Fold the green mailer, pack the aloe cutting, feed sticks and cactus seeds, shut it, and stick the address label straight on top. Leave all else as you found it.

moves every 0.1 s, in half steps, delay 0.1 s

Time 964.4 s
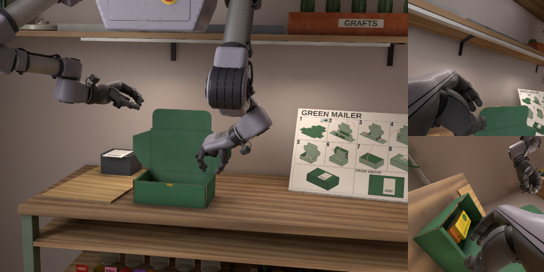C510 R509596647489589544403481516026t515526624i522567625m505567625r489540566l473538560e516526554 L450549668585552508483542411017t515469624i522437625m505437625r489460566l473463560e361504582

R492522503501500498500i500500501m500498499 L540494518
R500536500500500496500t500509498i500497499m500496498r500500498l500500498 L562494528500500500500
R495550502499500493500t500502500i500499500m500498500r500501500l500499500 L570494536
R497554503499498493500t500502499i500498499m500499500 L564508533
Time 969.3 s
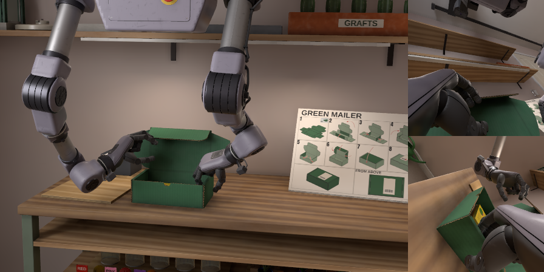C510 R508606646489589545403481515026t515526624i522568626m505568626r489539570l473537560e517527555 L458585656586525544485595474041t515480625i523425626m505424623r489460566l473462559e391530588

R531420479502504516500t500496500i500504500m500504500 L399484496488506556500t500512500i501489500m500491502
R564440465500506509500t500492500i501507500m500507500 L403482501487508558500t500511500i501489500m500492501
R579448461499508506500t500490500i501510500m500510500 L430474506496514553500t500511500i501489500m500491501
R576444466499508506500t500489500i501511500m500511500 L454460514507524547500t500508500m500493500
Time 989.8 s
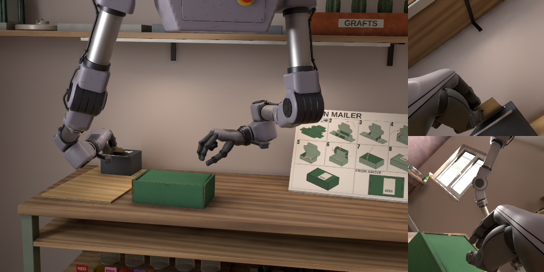C510 R505591658438576483429436470012t515533624i522561626m505561625r489540566l473537559e569541604 L422592715522553582487585448000t515459623i521448625m505448624r489460560l473462555e424538601

L502444501r500499497l500499498
L500446500
L500456500
L500468500r500499499l500499498
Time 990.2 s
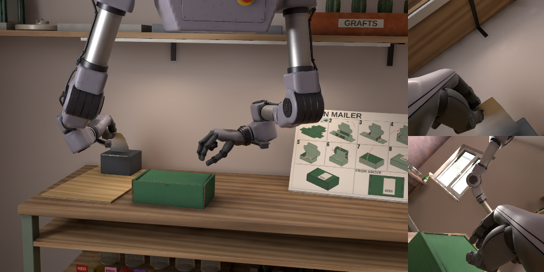C510 R505591658438576483429436470012t515533624i522561626m505561625r489540566l473537559e569541604 L422579715522553582487585448000t515459623i521448625m505448624r488459557l473461553e423539593

L502484501
L500496500
hold
hold
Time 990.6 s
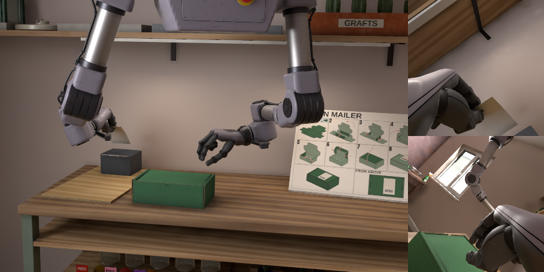C510 R505591658438576483429436470012t515533624i522561626m505561625r489540566l473537559e569541604 L422576715522553582487585449000t515459623i521448625m505448624r488458556l472461551e423539592

L516500479
L533502456
L550506433
L559504421
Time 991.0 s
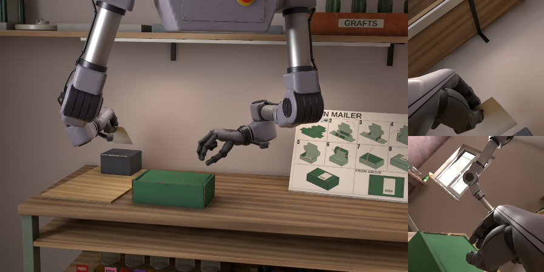C510 R505591658438576483429436470012t515533624i522561626m505561625r489540566l473537559e569541604 L427577708521553582487585448000t515459623i521448625m505448624r488458556l472461551e426539583

L564502415
L565504413
L564504415
L564502417
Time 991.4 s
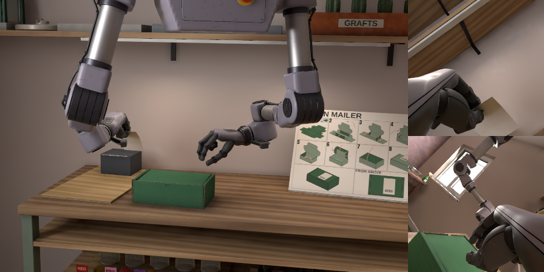C510 R505591658438576483429436470012t515533624i522561626m505561625r489540566l473537559e569541604 L439577692521553582487585448000t515459623i521448625m505448624r488458556l472461551e432538568

L563502414
L565504413
L564506415
L567506418
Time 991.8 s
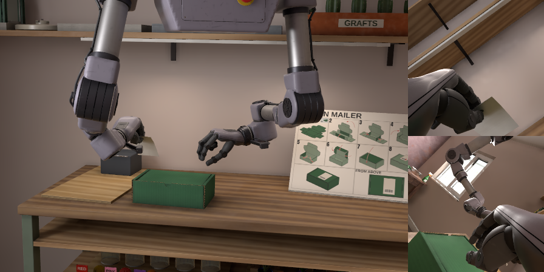C510 R505591658438576483429436470012t515533624i522561626m505561625r489540566l473537559e569541604 L455578670521553582487585448000t515459623i521448625m505448624r488458556l472461551e445531548

L574512432
L585520446
L594528457
L589536459500504500500
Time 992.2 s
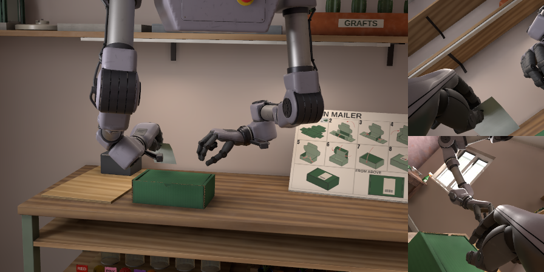C510 R505591658438576483429436470012t515533624i522561626m505561625r489540566l473537559e569541604 L473581656521553582487585449000t515459623i521448625m505448624r488458556l472461551e462527541

L559552456
L525568454
L502564466
L496552479
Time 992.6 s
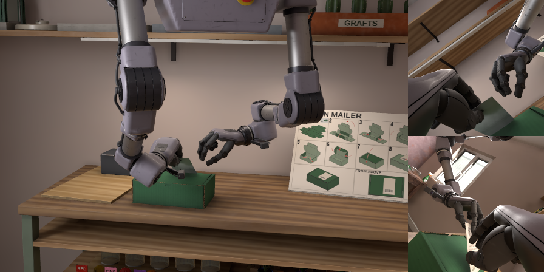C510 R505591658438576483429436470012t515533624i522561626m505561625r489540566l473537559e569541604 L483593646522553582486585449000t515459623i521448625m505448624r488458556l472461551e466528544

L498530490
hold
hold
hold
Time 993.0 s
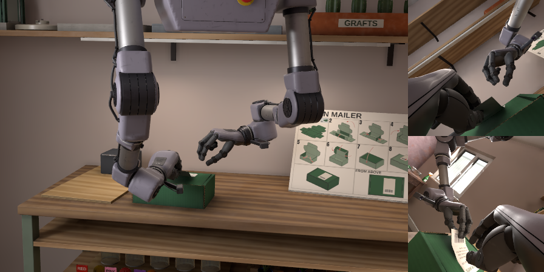C510 R505591658438576483429436470012t515533624i522561626m505561625r489540566l473537559e569541604 L483598645522553582486585449000t515459623i521448625m505448624r488458556l472461551e464529546

R486502502 L503486503500494500500
R472506505 L504474506500490500500
R456510506500502500500 L502486501
R446512509 L500506496
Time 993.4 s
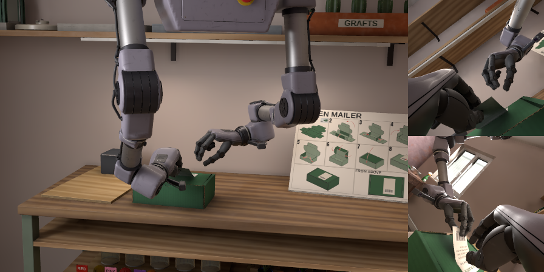C510 R501592659438576483429436470012t515533624i522561626m505561625r489540566l473537559e563542605 L483595645519553583488585448000t515459623i521449625m505448624r488458556l472461551e467528544

R439514510500502500500 L498516495
R444514512 L499518497
R462516507 L501512498
R483516503
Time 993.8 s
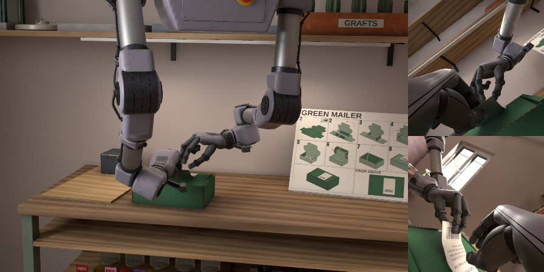C510 R488595661437576483429435471012t515533624i522561626m505561625r489540566l473537559e551542608 L483598644518553583488585448000t515459623i521449625m505448624r488458556l472461551e466529546

R496510500500502500500
hold
hold
R500500500
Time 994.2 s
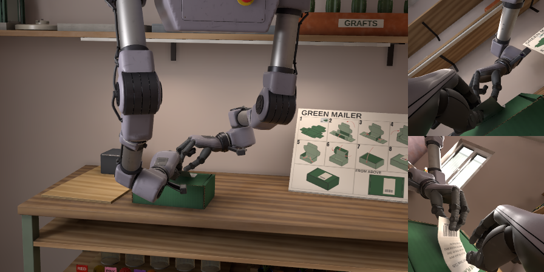C510 R487597661437576484429435472012t515533624i522561626m505561625r489540566l473537559e551542608 L483598644519553583488585448000t515459623i521449625m505448624r488458556l472461551e466529546

R500504500
R501514498
R502522496 Lt502493498i499506498m500503499r500499500l500499500
R502524496 L499498497t500497499i500502499m500501499
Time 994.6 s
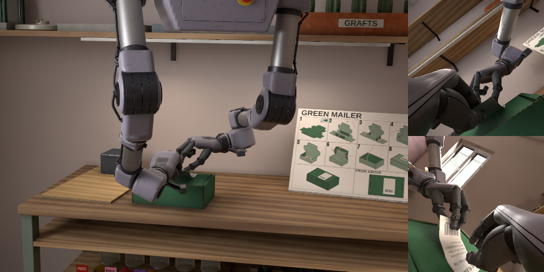C510 R487599661437576484429435472012t515533624i522561626m505561625r489540566l473537559e551542609 L483598644519553583488585448000t515459623i521449625m505448624r488458556l472461551e466529546

R501520498 L500498496t500501500i500499500m500499500r500501500l500501500
R499514497t500495501 L501496498r500501500l500501500
Rt499491502 L501494498t500501500i500499500m500499500
Rt499489503 L499496493t500501500i500499500m500499500
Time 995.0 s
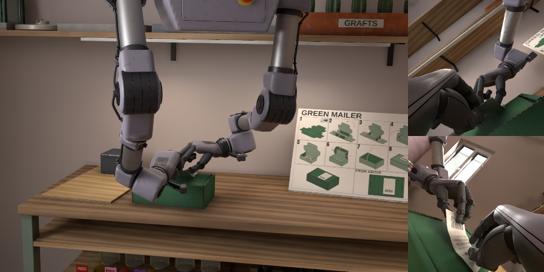C510 R488601661437576484429435472004t516541622i522561626m505561625r489540566l473537559e551543610 L483598644519553583488585448000t515460623i521447625m505447624r488458556l472461551e466528545

Rt499487504 L497498483t500503500i500497500m500497500
R500506496t498485504 L494496475t500507500i501493500m500494500r500501503l500501502
R501506498t497484504 L493496471t500508500i501492500m500494501r500501505l500501504
Rt496481504 L492492468t500507500m500495501r500501505l500501506
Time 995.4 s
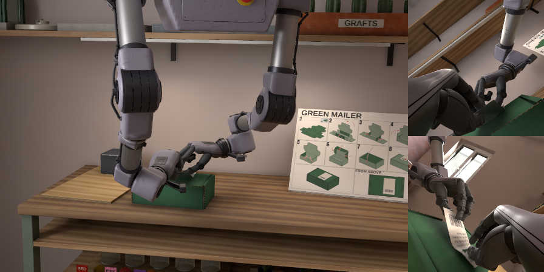C510 R487601660437576484429435472004t517542622i522561626m505561625r489540566l473537559e551543610 L482597641518553583488585448010t515467624i521443625m505442624r488459558l473462552e465527543

Rt496479504 L492488468t500504500r500501506l500501505
Rt495478504 L494480475r500501505l500500504
Rt494476505 L498474486l500500503
Rt495475504 L499482493t500499500
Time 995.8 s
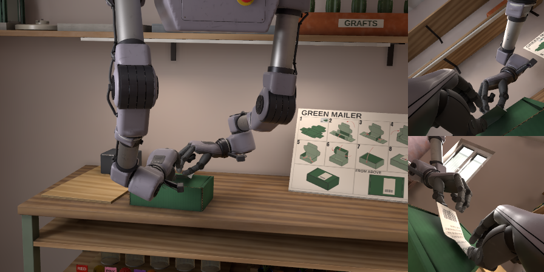C510 R487601660437576484429435472005t517541622i522561626m505561625r489540566l473537559e551542610 L481594637519553583488585449020t515473624i522438625m505439625r489460565l473462558e464524538

Rt495474504 Lt500498500
Rt496474504 Lt500498500
Rt497473504 Lt500498500
Rt497472504 Lt500498500
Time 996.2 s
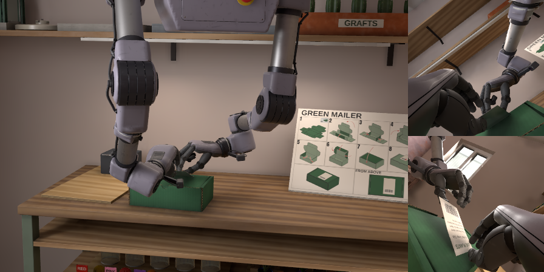C510 R487601660437576484429435472007t515539623i522561626m505561625r489540566l473537559e551542610 L481592636519553583488585448018t515471624i522438625m505439625r489460566l473462559e464523537

Rt497471504
Rt497470503 Lt500498500
Rt497469503 Lt500499500i500501500m500501500
Rt497468503 Li500504500m500504500
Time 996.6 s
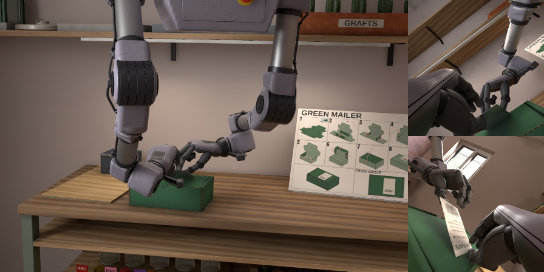C510 R487600661437576484430435472007t515538623i522561626m505561625r489540566l473537559e551542610 L481592636519553583488585448016t515469624i522438625m505439625r489460566l473462559e464523537

Rt497467503 Lt500501500i500505500m500505500
Rt497466503 Li500505500m500505500
Rt497465502 Li500505500m500505500
Li500505500m500505500
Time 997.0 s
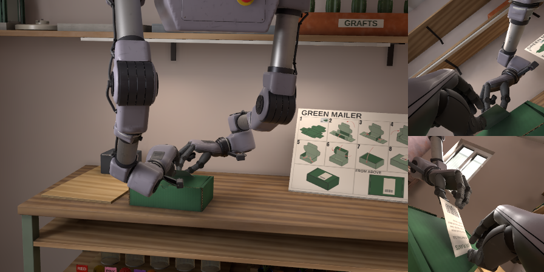C510 R487600661436576484430435472008t516537624i522561626m505561625r489540566l473537559e551542610 L481592636519553583488585448011t515470624i521443625m505444625r489460566l473462559e464523537

Rt496465502 Li500505500m500505500
Rt496465502 Lt500495499i500501499m500500499
Lt501490498i500502498m500501498r500499498l500500498
Rt496464502 Lt501486496i500503497m500503497r500500497
